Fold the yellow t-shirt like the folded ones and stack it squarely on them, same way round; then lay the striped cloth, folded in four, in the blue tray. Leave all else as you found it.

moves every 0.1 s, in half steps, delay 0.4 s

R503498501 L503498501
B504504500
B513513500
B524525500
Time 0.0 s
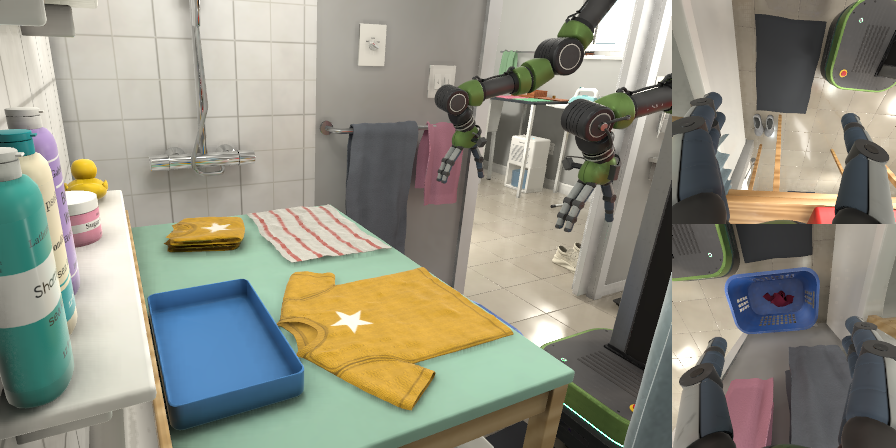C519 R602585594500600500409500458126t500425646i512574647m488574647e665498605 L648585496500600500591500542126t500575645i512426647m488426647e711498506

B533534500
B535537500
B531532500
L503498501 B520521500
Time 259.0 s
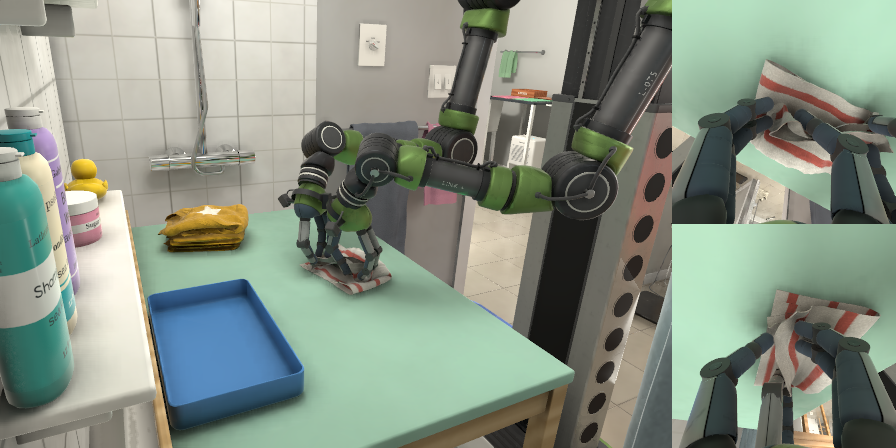C519 R496601476510599491550503587023t500480646i512520647m488519647e576554534 L515602460511599498415511552023t500520646i512480647m488481647e609551443

R475500477495500507500 L471500474496498509500
R479498481495500507500 L474498475495498507500
R482492487 L478492480
R486486489 L484484481
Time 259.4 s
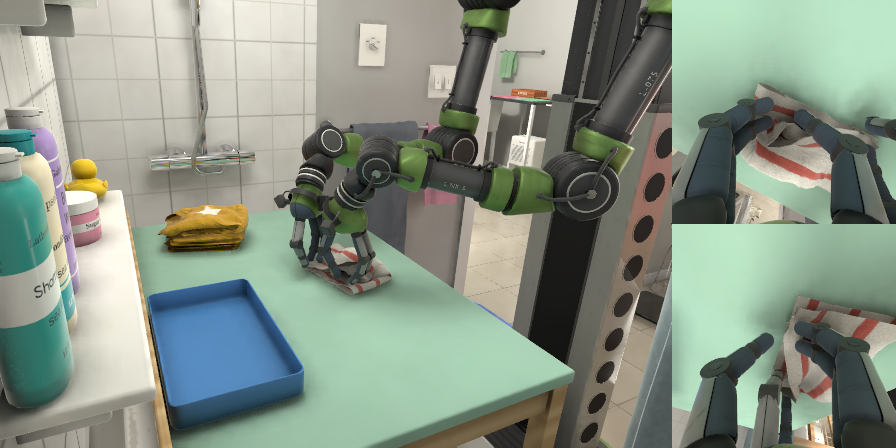C519 R491601472504599486549511586023t500480646i512520647m488519647e575553533 L510602456505600493414507551023t500520646i512480647m488481647e608551443

R487472491 L487472484499500503500
R487460493 L491460487
R490446494 L492448488
R494442496 L495442491
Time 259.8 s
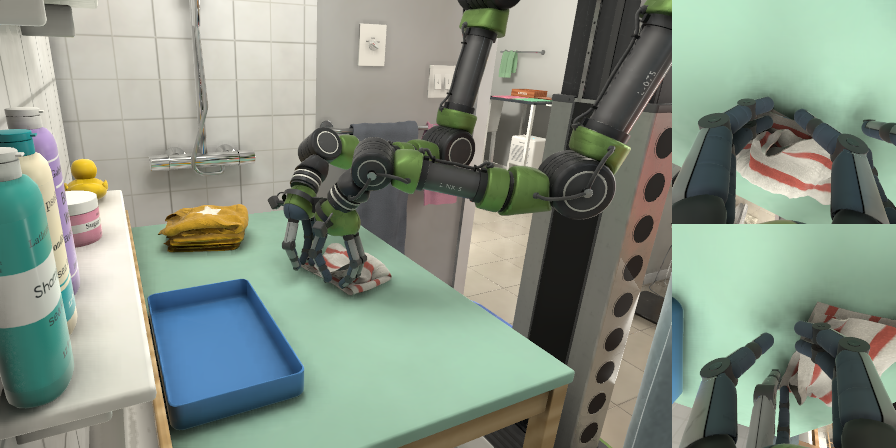C519 R488601469501599483549514586023t500480646i512520647m488519647e573553532 L506601453502600491414506550023t500520646i512480647m488481647e606550442

R496454497 L499454494
hold
hold
L502496499
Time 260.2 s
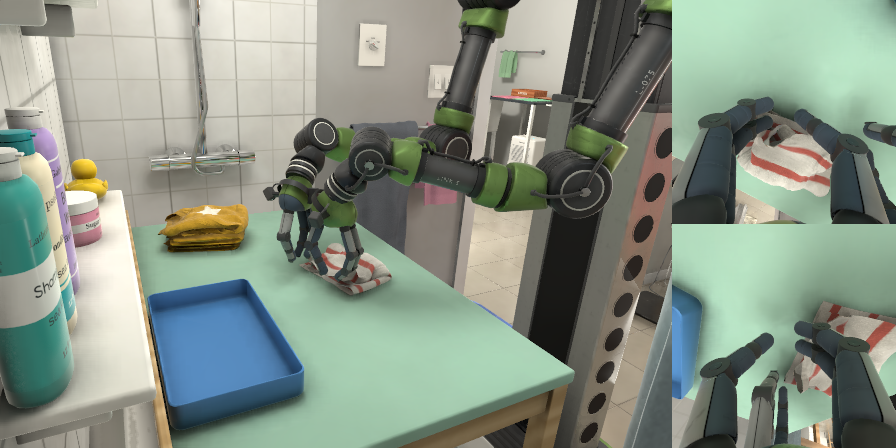C519 R486594468501599483549514586023t500480646i512520647m488519647e571552531 L504595451501600491414505550023t500520646i512480647m488481647e604549442

hold
hold
R516490519503500501500t500492500i500508500m500508500 L518488509503498501500t500508500i500492500m500492500
R532480536504498500500t500490500i500509500m500510500 L533478517505496502500t500510500i500491500m500490500
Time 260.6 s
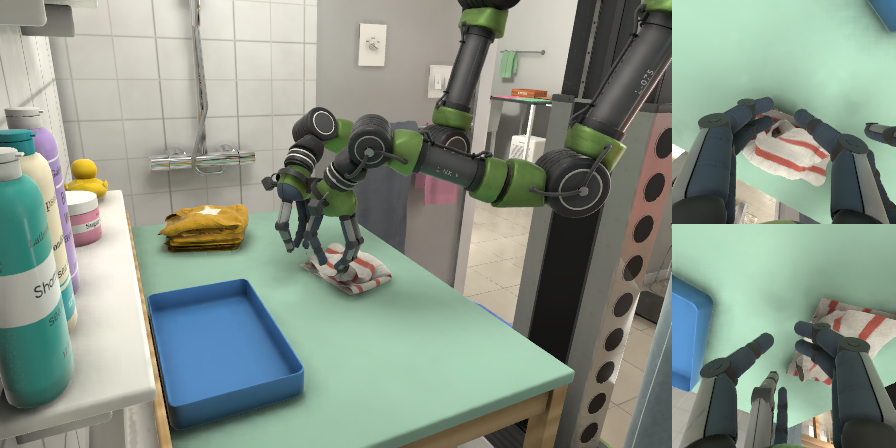C519 R486590468501599483549514586023t500480646i512520647m488519647e570552531 L504591450501600491414505550023t500520646i512480647m488481647e604549442

R544474552506498499500 L547472526508496503500
R551474557506498499500 L553472529509494504500
R551478557507498501500i500502500 L554478531511494504500i500498500
R550486555507496501500 L552484532511494504500
R549492553509496500500 L551490530508496503500
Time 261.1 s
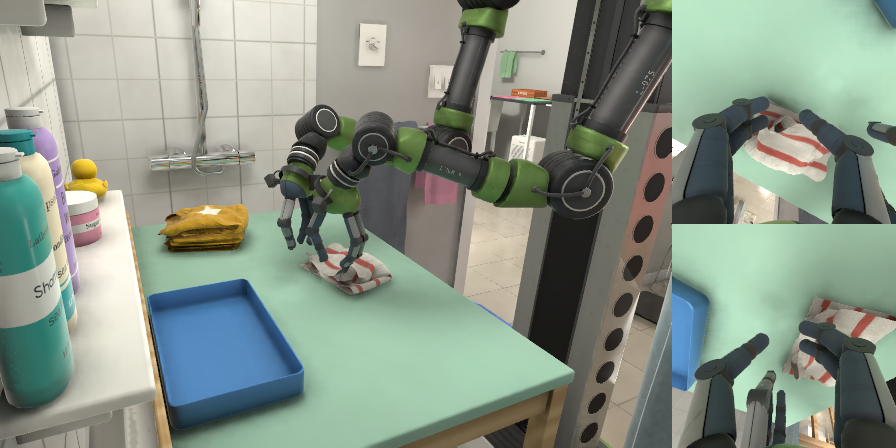C519 R489589472501599485549513587039t500472646i512527647m488527647e573553533 L507589452500600493413504549038t500529646i512473647m488473647e607550442

R550496551 L551494530508496503500
R549498549506498499500 L551498530508496503500
R551500548506498499500 L549500531508496503500
R550504546506496499500 L550504533508496503500
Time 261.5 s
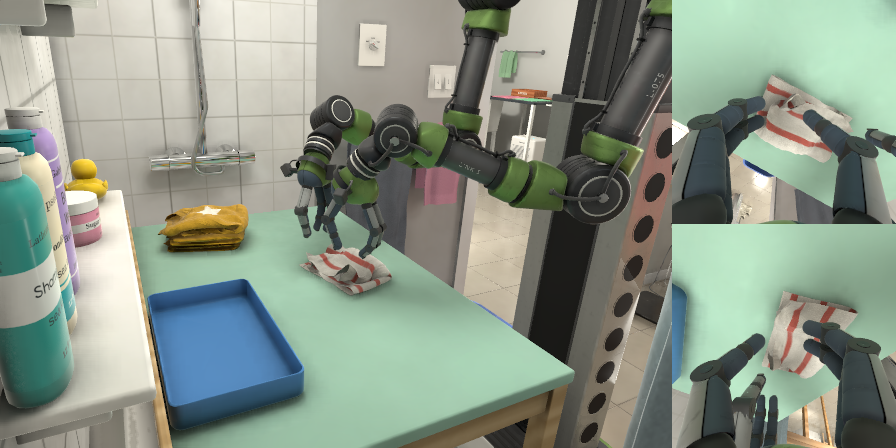C519 R497586481501599488547510588042t500470646i512529647m488529647e581554537 L515586457498600499411499546042t500530646i512471647m488471647e615553442

R549506544506496499500 L549506531508496503500
R549512544506496499500 L548508532508496503500
R548512541 L545510531506496504500
R535510529 L534508523
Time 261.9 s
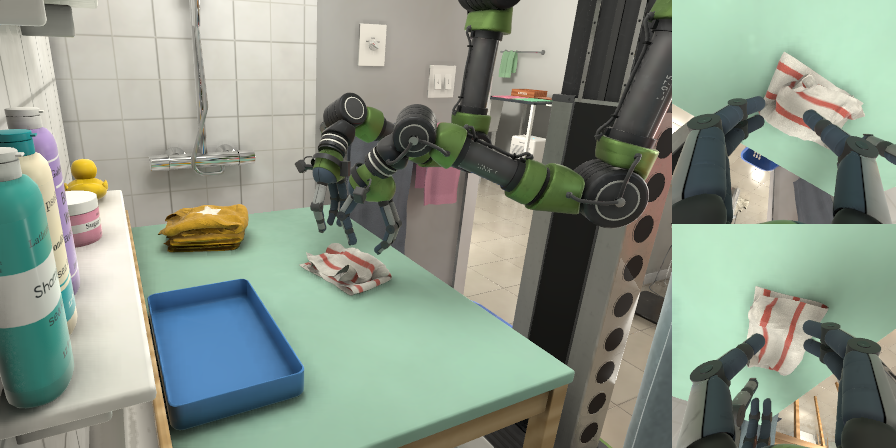C519 R504586488501600492546507589042t500470646i512529647m488529647e588555540 L523586462497600503410496544042t500530646i512471647m488471647e623554442

R522506516
hold
L503500501502500499500
hold
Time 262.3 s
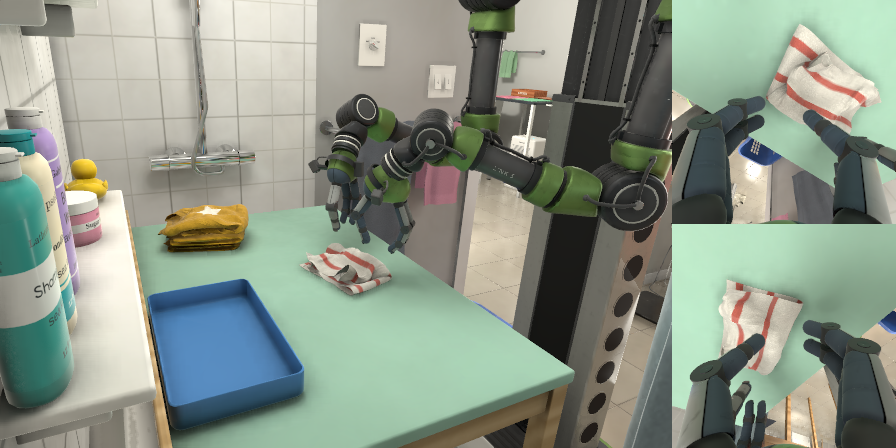C519 R511588495502600494545504589042t500470646i512529647m488529647e596555543 L529588467495600506410493542042t500530646i512471647m488471647e630555441

hold
R503498501
hold
hold
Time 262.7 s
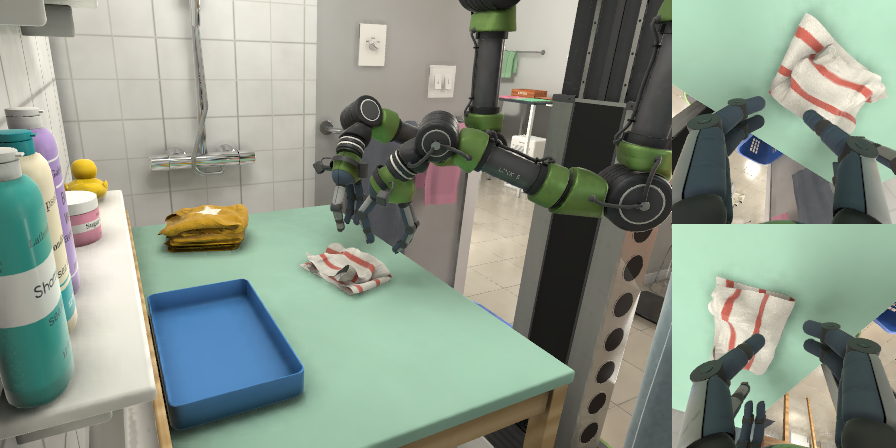C519 R512588495502600494544504589042t500470646i512529647m488529647e597555543 L530588467495600507410493542042t500530646i512471647m488471647e631555441

hold
R503500501
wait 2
R504506498 L486500494498508501500t500497499i500502499m500502499
R506516495 L470500486498514501500t500487497i500510498m500509498
R507524492 L456502480496520502500t500496499i500503499m500502499
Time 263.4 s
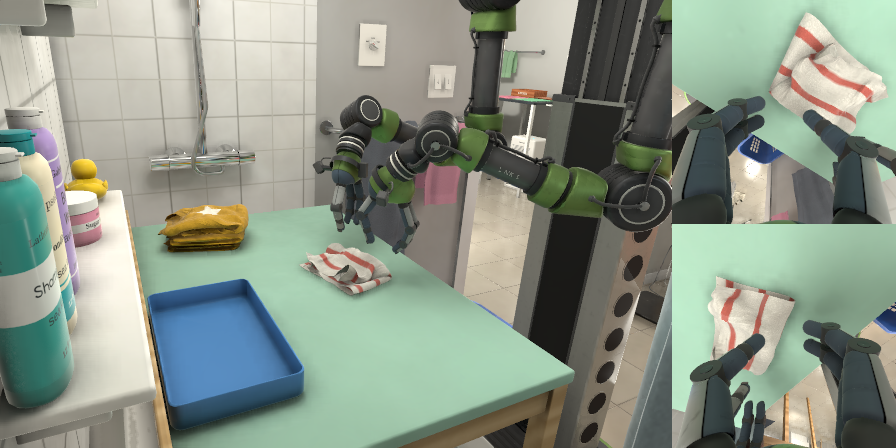C519 R512588496502600494544504589042t500470646i512529647m488529647e597555543 L530588467496600507410493542042t500530646i512471647m488471647e631555441

R507528492 L453506479498522501500t500487496i500510498m500510498
R507528492 L453508479496524502500t500504501i500498501m500499501
R507528492 L456510480496524502500
R506526495 L457510481496524502500t500507503
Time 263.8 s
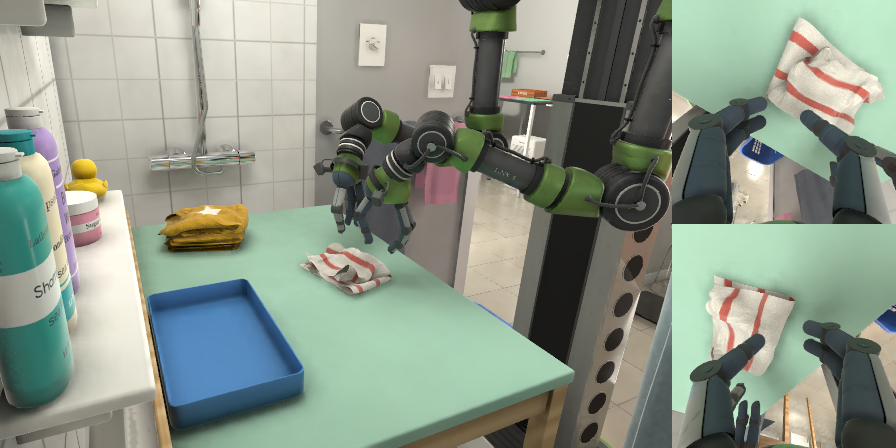C519 R512590495502600494545504589042t500470646i512529647m488529647e598555544 L527588466496600506412493547029t500522644i512477645m488476645e628555442

R504528496 L459512481496524502500
R503528496 L460516482498524501500
R502528495 L460520482498524501500
R503526496 L466524486498524501500
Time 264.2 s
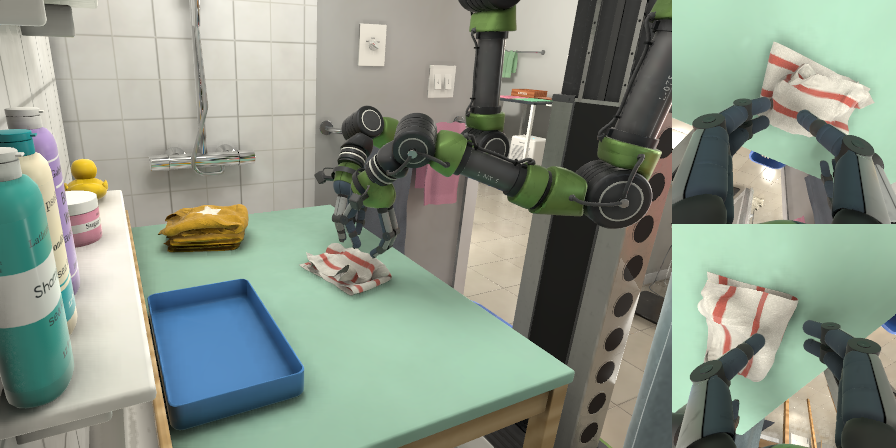C519 R513595494502600495544504589042t500470646i512529647m488529647e599554544 L519590463496600505419494558032t500525645i512476646m488476646e620554442

R503524496 L474524489496522502500
R502522499 L486526494498516501500
R502520499 L494526496498510501500
R503518501 L499528498
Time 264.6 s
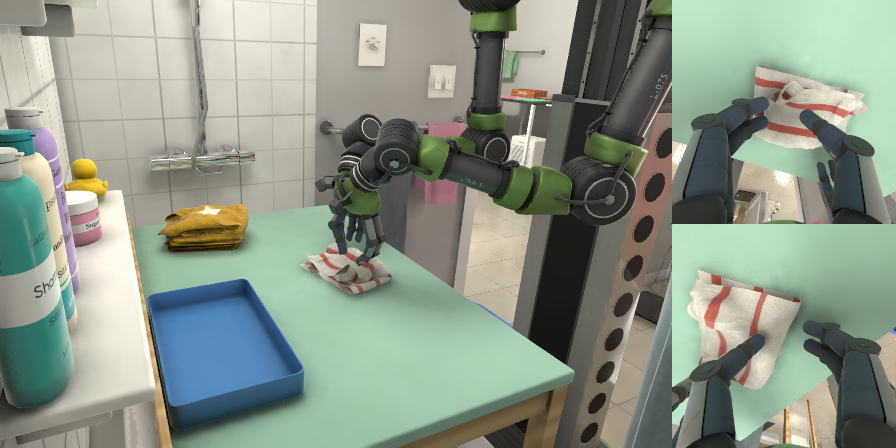C519 R513599493502600495544504589042t500470646i512529647m488529647e599554545 L513593460496600504427494568034t500526646i512475646m488475646e613552441

R502516499 L499528498
R502514499 L500530500
R502512499 L502528499
L503520501
